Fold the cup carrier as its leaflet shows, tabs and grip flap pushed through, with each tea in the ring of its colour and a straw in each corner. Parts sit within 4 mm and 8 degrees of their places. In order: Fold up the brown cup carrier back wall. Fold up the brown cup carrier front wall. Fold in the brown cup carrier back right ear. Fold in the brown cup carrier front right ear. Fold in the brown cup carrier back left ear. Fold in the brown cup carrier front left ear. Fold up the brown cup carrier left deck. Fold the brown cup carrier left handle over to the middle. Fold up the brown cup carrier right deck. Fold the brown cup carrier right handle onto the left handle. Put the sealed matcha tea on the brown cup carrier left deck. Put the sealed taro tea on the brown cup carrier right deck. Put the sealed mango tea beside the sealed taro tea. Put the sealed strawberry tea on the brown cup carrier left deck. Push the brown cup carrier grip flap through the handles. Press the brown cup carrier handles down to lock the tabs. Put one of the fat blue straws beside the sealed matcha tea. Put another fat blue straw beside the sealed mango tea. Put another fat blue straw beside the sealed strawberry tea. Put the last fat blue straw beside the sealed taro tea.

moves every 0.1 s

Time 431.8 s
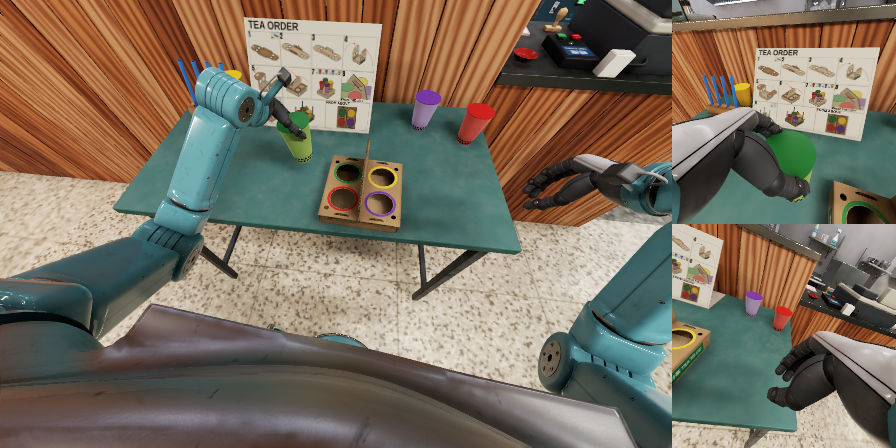C560 R591585315470594516544499590021t515529624i521565625m504565625e590599243 L475590373555580524546494412069t516494625i520409626m504410625e423592290

L551494485500510497500e523502504
L552495484500510497500t503463494i500523499e524501504
L549496485501509498500
L543498487501508499500
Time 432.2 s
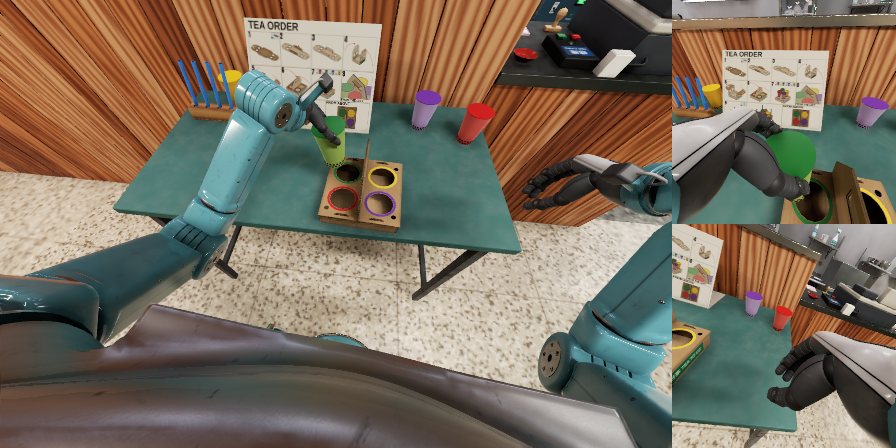C560 R591585315470594516544499590021t515529624i521565625m504565625e590599243 L497588366560578517534494406069t516494625i520409625m504410625e433593292

L530499491500505499500e510497505
L514499496t503464495i500522500m501513499
L502499500500501499500
hold
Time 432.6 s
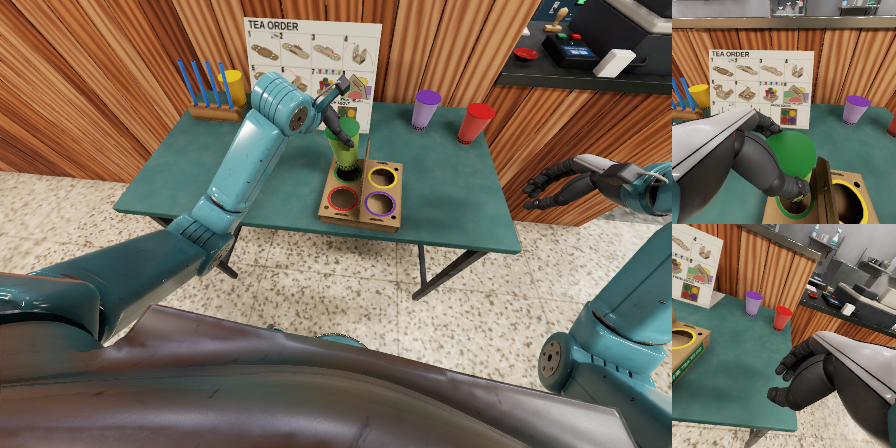C560 R591585315470594516544499590021t515529624i521565625m504565625e590599243 L503588365562577514530494405070t516494625i521409625m504410625e436592293

hold
Lt503462494i499524499
hold
L500504499
L502512499
